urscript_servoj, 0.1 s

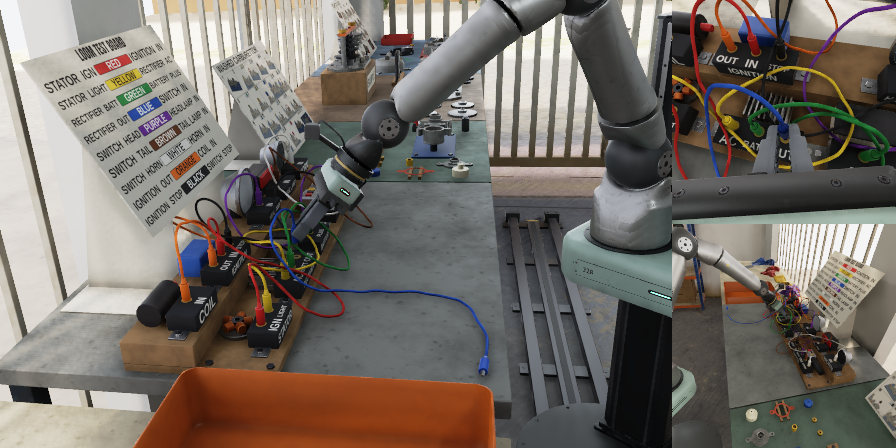R joints 6 27 -22 104 16 10 -3, 623 -278 86, 56 -36 -75, -55 -84 0, 10. Torso joints 424. Base. Camera 1241 560 527, -59 -71 -39, -75 65 -5
servoj([0.1015, 0.4698, -0.3881, 1.8152, 0.2759, 0.1696, -0.0601])
rq_move(232)
set_torso([0.424])
set_base([0.000, 0.000, 0.0000])

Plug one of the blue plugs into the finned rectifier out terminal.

servoj([0.1154, 0.4770, -0.3657, 1.8430, 0.2820, 0.1051, -0.0674])
rq_move(255)
set_base([0.000, 0.000, -0.0001])
